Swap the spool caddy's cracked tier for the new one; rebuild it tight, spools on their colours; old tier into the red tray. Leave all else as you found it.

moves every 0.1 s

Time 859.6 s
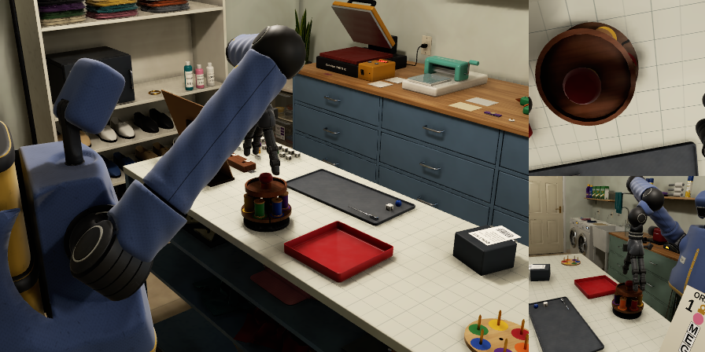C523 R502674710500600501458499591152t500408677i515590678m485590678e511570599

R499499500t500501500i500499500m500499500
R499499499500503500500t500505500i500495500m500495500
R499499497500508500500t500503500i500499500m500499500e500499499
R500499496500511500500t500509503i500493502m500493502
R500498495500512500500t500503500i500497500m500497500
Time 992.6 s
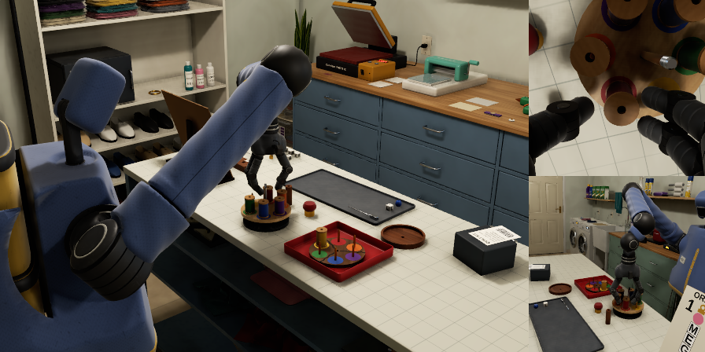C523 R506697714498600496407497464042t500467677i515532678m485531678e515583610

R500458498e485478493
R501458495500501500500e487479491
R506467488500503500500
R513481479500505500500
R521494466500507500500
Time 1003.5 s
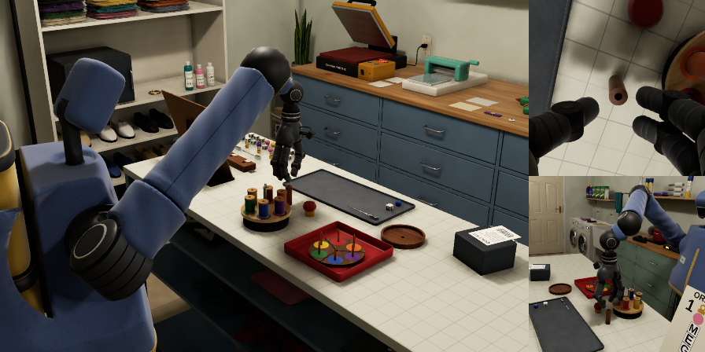C523 R523695731497600496442495419032t500472676i515527678m485526678e503586625

hold
hold
hold
R499510500
R499521500
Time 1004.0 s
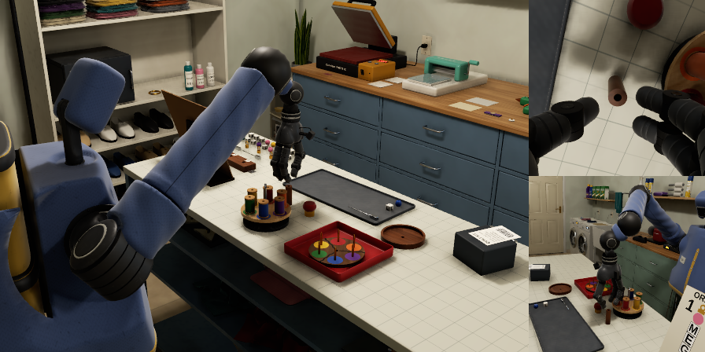C523 R523696731497600496442495419032t500472676i515527678m485526678e504587625

R499526500
R499522500
R499513500
hold
R499498499
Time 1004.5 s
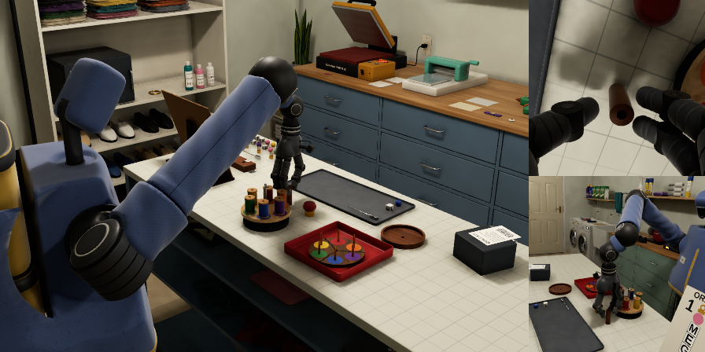C523 R523706731497600496442495419032t500472676i515527678m485526678e507592626

Rt500503500i500497500m500497500
Rt500511500i500489500m500489500
Rt500511500m500489500
Rt500507500i500493500m500494500
Rt500503499i500498499m500498499
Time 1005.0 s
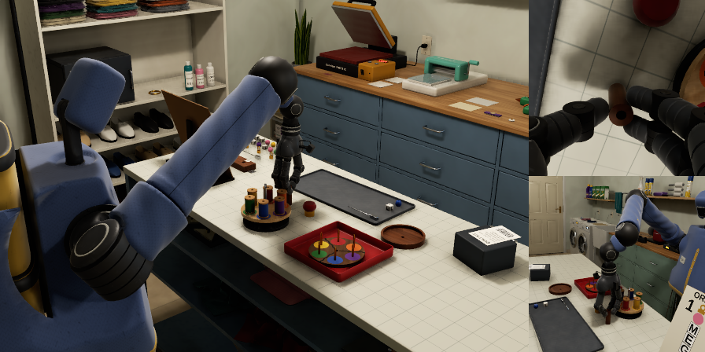C523 R523706731497600496442495419013t500482676i515517678m485517678e507592626

Rt500506497i500496498m500495498
Rt500510496i500493497m500492497
Ri500493498
Ri500493498
Rt500508497m500493498
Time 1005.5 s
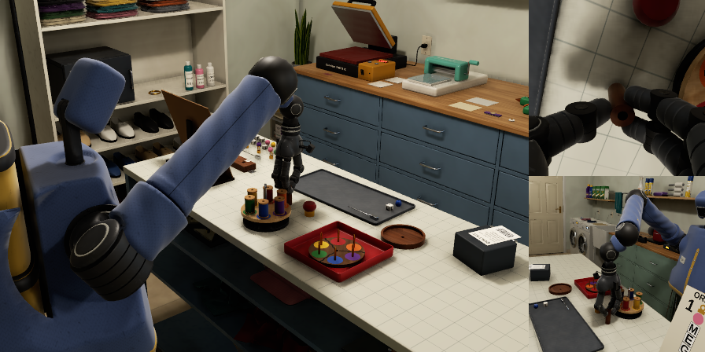C523 R523706731497600496442495419008t500484675i515516677m485516677e507592626

hold
hold
R499484500
R499467500
R499453499
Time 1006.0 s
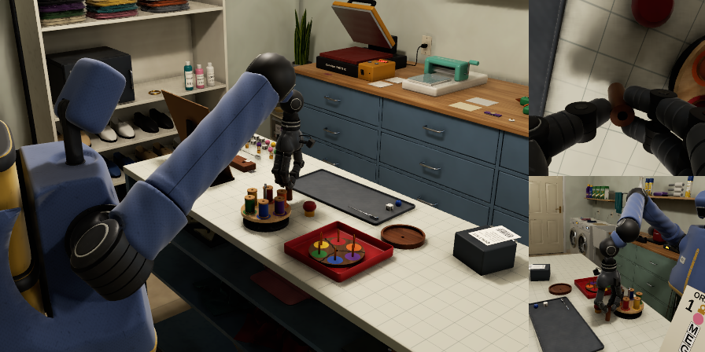C523 R523700731497600496442495419008t500484675i515515677m485515677e505589625

R498449498
R495449492
R490454484
R483463472500501500500
R476474463
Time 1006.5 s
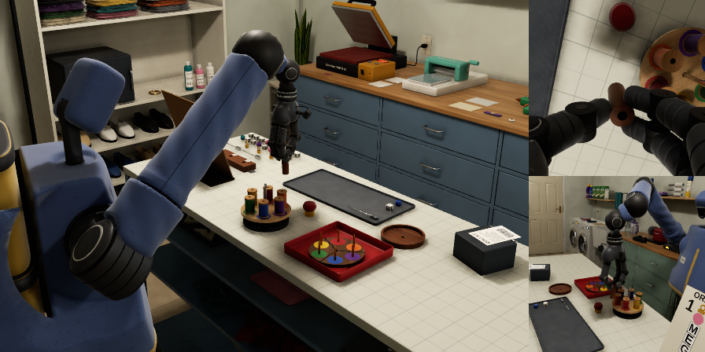C523 R518675725498600496441496419008t500484675i515515677m485515677e500574616

R474480457
R473483456499501501500
R475487461499502501500e511485465
R479491468
R485501479
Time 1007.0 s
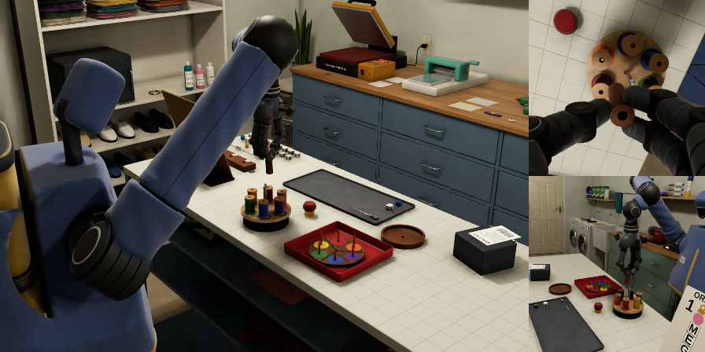C523 R506667704498600497440496420008t500484675i515515677m485515677e507564595

R492510489
R497510497
hold
hold
hold
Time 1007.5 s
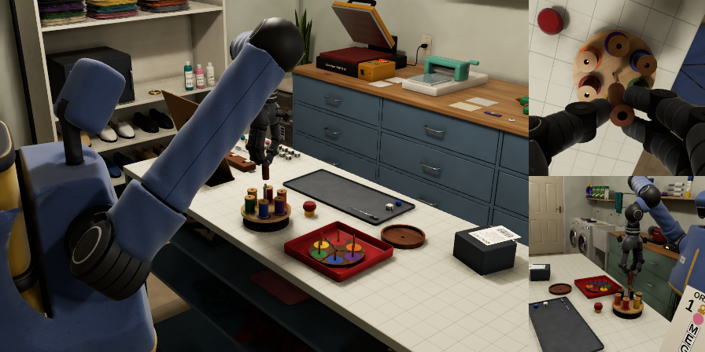C523 R504670701497600496440495420008t500484675i515515677m485515677e509565593

R499503499499500501500
R500508500498500503500
R500510500
R499508500
R498506500
